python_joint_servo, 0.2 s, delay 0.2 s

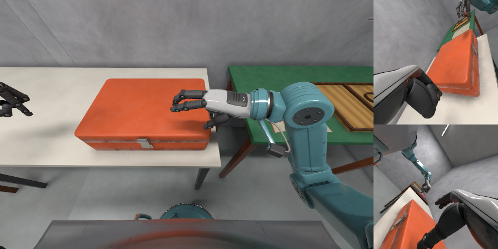R joints 37 25 -20 140 74 -68 -16, 379 -15 237, 23 60 -76, 9 77 63, 95, tips 15 -8 124, 21 102 125, 4 101 125. L joints 103 103 -83 101 127 -66 -51, 413 472 215, 12 -12 -98, -71 68 -18, 0, tips 21 -45 81, 17 -48 125, 6 -43 75. Torso joints 229. Base. Head 0 54. Camera 174 0 492, 58 0 -81, 0 -100 0
right.servo_j([0.640, 0.441, -0.346, 2.448, 1.283, -1.182, -0.282])
right.gripper.move(0.095)
right.move_thumb(0.015, -0.008, 0.124)
right.move_index(0.021, 0.102, 0.125)
right.move_middle(0.004, 0.101, 0.125)
left.servo_j([1.793, 1.795, -1.452, 1.763, 2.208, -1.150, -0.891])
left.gripper.move(0.000)
left.move_thumb(0.021, -0.045, 0.081)
left.move_index(0.017, -0.048, 0.125)
left.move_middle(0.006, -0.043, 0.075)
torso.move(0.229)
base.move(0.000, 0.000, 0.000)
head.move(0.001, 0.951)

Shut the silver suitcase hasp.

right.servo_j([0.730, 0.593, -0.186, 2.351, 1.552, -1.290, -0.273])
right.gripper.move(0.096)
right.move_thumb(0.015, -0.011, 0.124)
right.move_index(0.021, 0.105, 0.125)
right.move_middle(0.004, 0.105, 0.126)
left.move_thumb(0.022, -0.044, 0.081)
left.move_middle(0.006, -0.044, 0.075)
head.move(-0.001, 0.950)
